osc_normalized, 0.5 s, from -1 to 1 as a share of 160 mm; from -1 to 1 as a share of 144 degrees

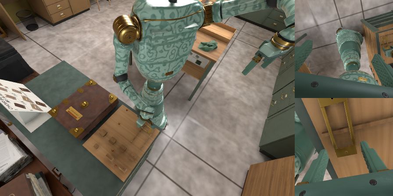R 283 -241 53, -13 -7 -99, 49 -87 0, 60. L 444 194 599, 1 0 -100, 0 -100 0, 110. Base. Camera 638 -447 1008, -46 29 -84, 41 91 8

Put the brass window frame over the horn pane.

[0.032, 0.015, -0.137, 0.000, -0.004, 0.001, 0.57, 0.000, 0.000, 0.000, 0.000, 0.000, 0.000, -1.00, 0.000, 0.000, 0.000]
